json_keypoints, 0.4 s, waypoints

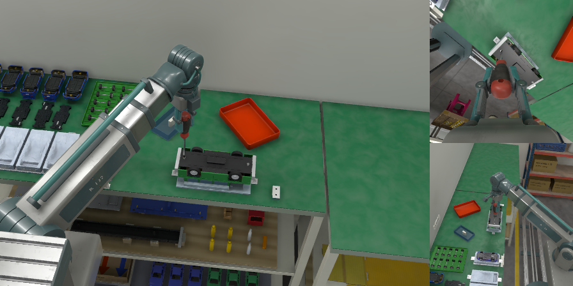R 495 -297 230, 0 0 -100, 74 -67 0, 28. Base. Camera -562 -425 1337, 67 2 -74, 9 -99 5
{"arm": {"points": [495.3, -297.5, 350.2, 477.1, -281.1, 230.3, 513.0, -313.6, 230.2]}, "base": [0.0, 0.0, 0.000]}

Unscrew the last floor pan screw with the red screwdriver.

{"arm": {"points": [493.3, -295.7, 348.8, 473.4, -303.1, 228.7, 514.2, -288.1, 228.9]}, "base": [-0.1, -0.3, 0.000]}
